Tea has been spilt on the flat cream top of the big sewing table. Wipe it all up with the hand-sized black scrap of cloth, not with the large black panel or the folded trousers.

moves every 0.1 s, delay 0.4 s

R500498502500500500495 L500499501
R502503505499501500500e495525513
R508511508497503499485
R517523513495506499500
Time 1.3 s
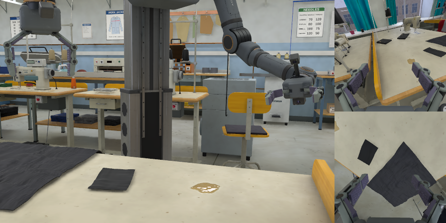C509 R432507422500600500412500453106e389407478 L581522453449521416417513554106e568476562

R526533517493509498485
R533542521491512498500
R539548523490513497480
R542552524489514497500
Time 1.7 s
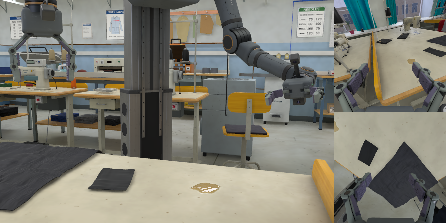C509 R434510424501600498410500456091e388418483 L581522453449521416417513554106e568476562

R543553524489514497481
R543553524489515497500
R543553523489514497486
R540549521490513498500
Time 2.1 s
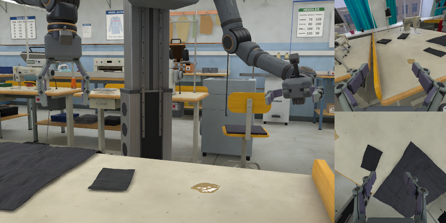C509 R444525430503599488405499468066e394448499 L581522453449521416417513554106e568476562

R536543517491512498496
R530534513493509498500
R523526509495506499500
R515516506497503499500
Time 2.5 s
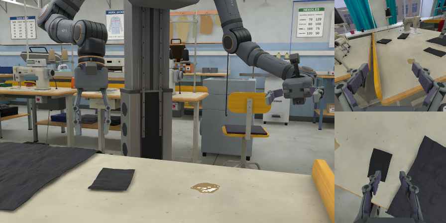C509 R458542437503597476401499484047e414469518 L581522453449521416417513554106e568476562

R508508503
R503503502
hold
hold
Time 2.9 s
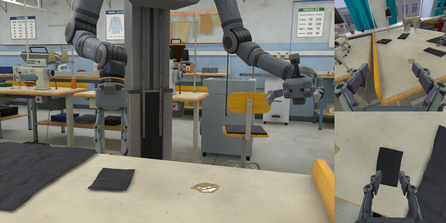C509 R467552440502595470400499492046e428475526 L581522453449521416417513554106e568476562

hold
hold
hold
R498499501
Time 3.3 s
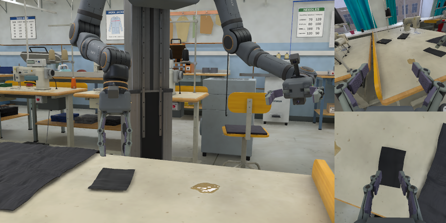C509 R467553440502595469400500492046e429475526 L581522453449521416417513554106e568476562

R498499502
hold
hold
hold
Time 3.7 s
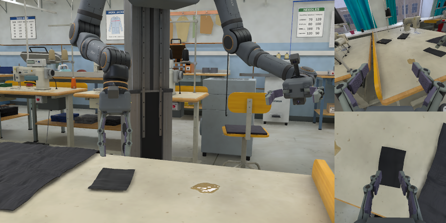C509 R467553440502595470400500492046e429475526 L581522453449521416417513554106e568476562

R500509497
R501519493
R501528491
R501529490
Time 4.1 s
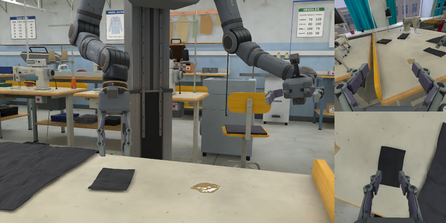C509 R467553441502595470400500492046e428475527 L581522453449521416417513554106e568476562

R501525492
R501520494
R500512497
hold
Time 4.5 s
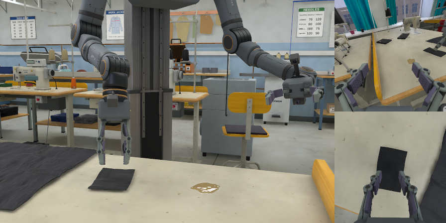C509 R467560438502595470400500492046e432477523 L581522453449521416417513554106e568476562

hold
hold
hold
R500500501500500500490
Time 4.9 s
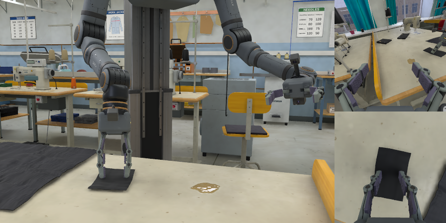C509 R468566436502595470400500492046e435477520 L581522453449521416417513554106e568476562

R500500502500500500490
R499500503499500500490
R499500504500500500490
R499501505500500500490
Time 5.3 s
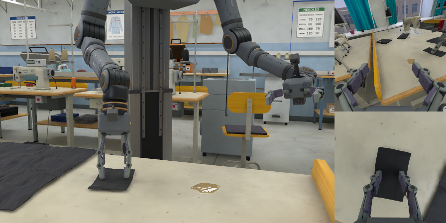C509 R468566436502595470400500492046e435477520 L581522453449521416417513554106e568476562

R499501505500500500490
R499501505500500500490
R499502505500500500490
R499502505500500500490
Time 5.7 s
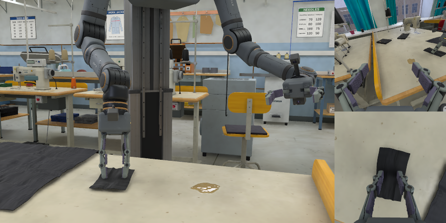C509 R468566437503595469400500492033e434477521 L581522453449521416417513554106e568476562

R499501505500500501490
R503499503500498501492
R509497501500495500492
R519494498500490500493
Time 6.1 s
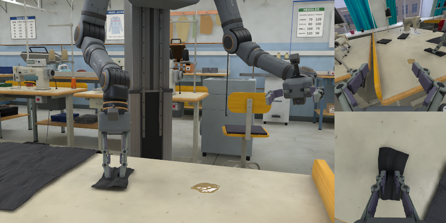C509 R468566438503595469400500492016e434477522 L581522453449521416417513554106e568476562

R528492495499486499495
R537493493499481499500
R543495493498479499500
R547496492498477499500
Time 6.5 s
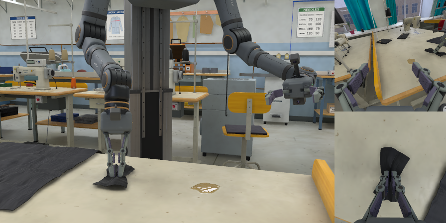C509 R470565438504595469401500488006e435478523 L581522453449521416417513554106e568476562

R549498492498477499500
R549499491498476499500
R548500491498476499500
R545501493498478499500
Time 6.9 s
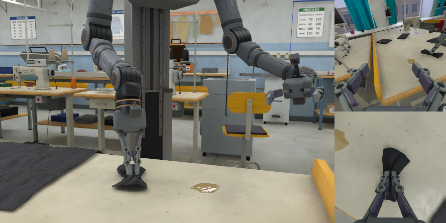C509 R483564436511594469406500467003e443479521 L581522453449521416417513554106e568476562

R541502494498480499500
R534503496499483499500
R527503497499486499500
R517502499
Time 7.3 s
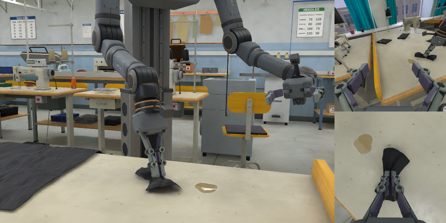C509 R498564433520594471418500443003e452479516 L581522453449521416417513554106e568476562

hold
hold
hold
hold
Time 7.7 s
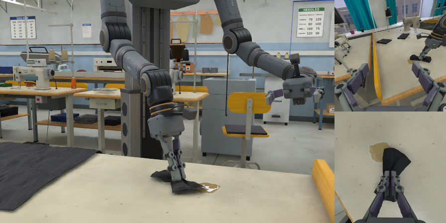C509 R508565431525593474428500431003e458479512 L581522453449521416417513554106e568476562

R508503492
R516505483
R524505475
R526504473
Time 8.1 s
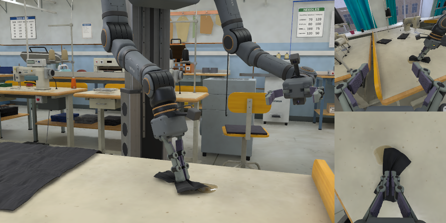C509 R509565431525593474429500430003e459479511 L581522453449521416417513554106e568476562

R527504472
R528504473
R532504475
R533504481
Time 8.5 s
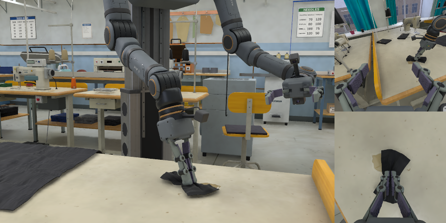C509 R515566425525593474429500430003e465477503 L581522454449521416417513554106e568476562

R522504499
R505504518
R488504531
R477504537
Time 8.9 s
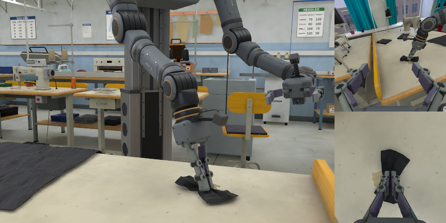C509 R525566417525593474429499430003e474470490 L581522454449521416417513554106e568476562

R470504537
R468504536
R471504537
R479504537
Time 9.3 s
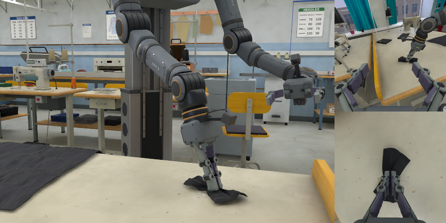C509 R525566422526593473429499430003e472474498 L582522453449521416417513554106e568476562

R497504526
R516504511
R527504495 L500499501
R531504483
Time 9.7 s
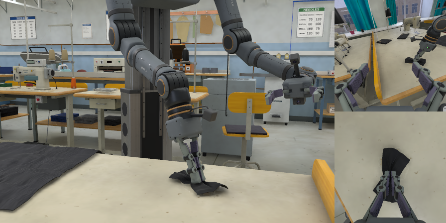C509 R517566432526593473429500430003e464478511 L581522453449521416417513554106e568476562

R531504476
R529504472
R528505469
R523505470
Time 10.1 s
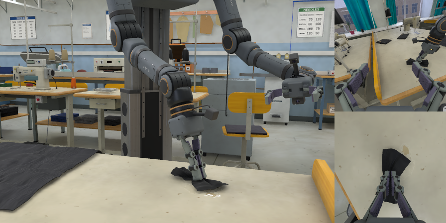C509 R522566433525593474429499430003e469477509 L581522454449521416417513554106e568476562

R507504483
R489504500
R476504515
R469504524
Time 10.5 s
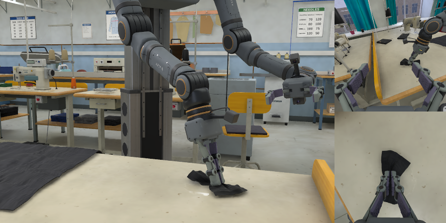C509 R532566424525593474429500430003e477471495 L581522454449521416417513554106e569476562

R467504530
R467504531
R465504528
R465504521
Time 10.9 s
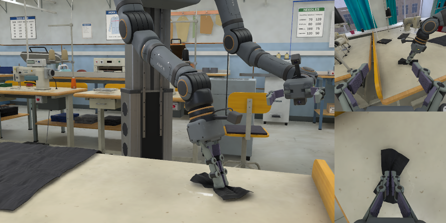C509 R529566425526593473429500430003e473474500 L582522453449521416417513554106e569476562

R476504503
R491504485
R507504473
R518504468
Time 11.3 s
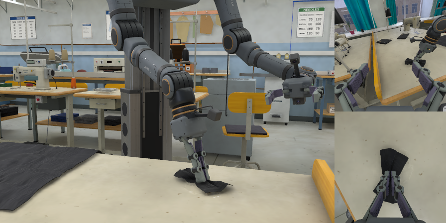C509 R519566433526593473429500430003e466478511 L581522454449521416417513554106e568476562

R525504468
R527504468
R525504467
R519504467
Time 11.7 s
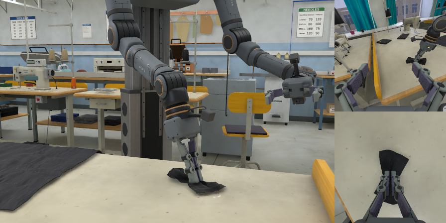C509 R519566427525593474429500430003e467477504 L581522454449520416417513554106e568476562

R501504479
R483504495 L499500499
R470504512
R465504523
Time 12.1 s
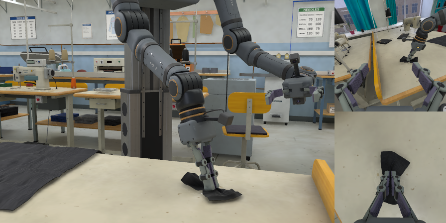C509 R527566417525593474429500430003e475469489 L581522454449521416417513554106e568476562

R464504531
R466504533
R468504532 L499499501
R468502529
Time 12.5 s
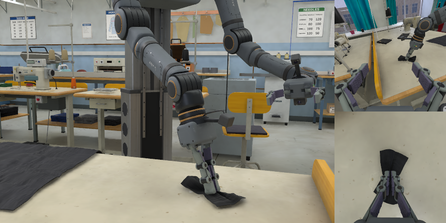C509 R522566416526593473429500430003e471473493 L582522453449521416417513554106e568476562

R462492516502505501500
R455481501502510501500
R452478487501514501500
R453483483501514501500
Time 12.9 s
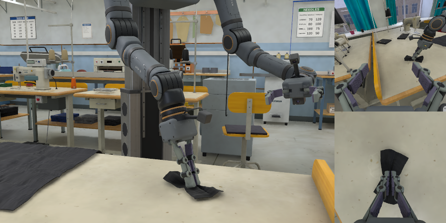C509 R512566426526593473429500430003e462478505 L581522454449520416417513554106e568476562

R466492487501510500500
hold
R493498498
hold
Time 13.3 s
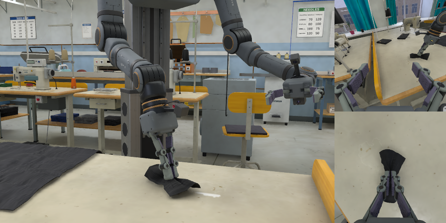C509 R498561424522594472421500439003e452479509 L581522453449521416417513554106e568476562

hold
hold
hold
R510500499500499500500
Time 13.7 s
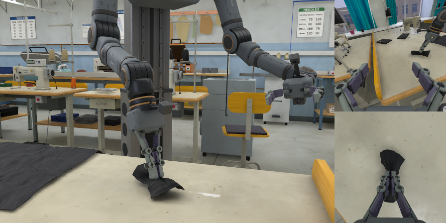C509 R494560422521594472418501443003e449479508 L581522453449521416417513554106e568476562

R522502498499497500500
R537503496499495500500
R548504495499494500500
R554505494499493500500
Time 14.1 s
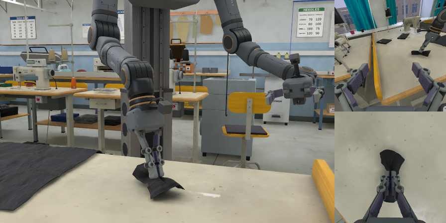C509 R494560422521594472418501443003e449479508 L581522453449521416417513554106e568476562

R556506494499493500500
R555507494499493499500
R553507494499493499500
R547508495499493499500
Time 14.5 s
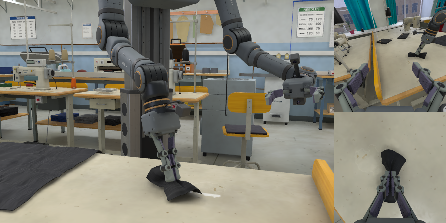C509 R507562421522594472422500438003e460478503 L581522453449521416417513554106e568476562

R537508498499494499500
R518506506
R499505514
R485505521
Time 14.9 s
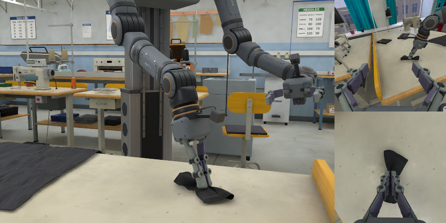C509 R525565418525593473427500432003e473472494 L581522453449521416417513554106e568476562

R477505526
R475505529
R479505529
R492505518
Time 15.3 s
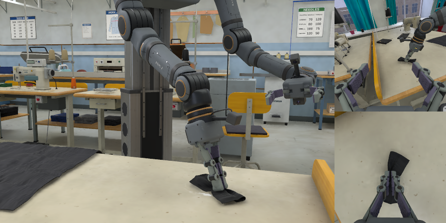C509 R529566420527592472429499430003e475472494 L582522453449521416417513554106e568476562

R506505505
R516505493
R522505486
R526505482
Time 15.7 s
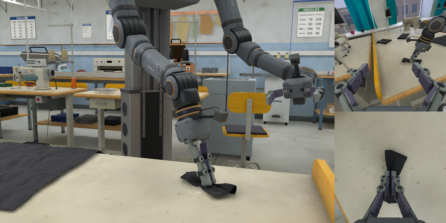C509 R524566427527592472429499430003e469476504 L582522454449521416417513554106e568476562

R526505483
R515505496 L500500499
R501505511
R488504522
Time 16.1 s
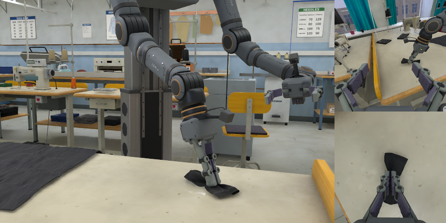C509 R529566424526593473429499430003e475473497 L581522454449521416417513554106e568476562

R480505528
R475505530
R471503527
R464497520502505501500 L499499500
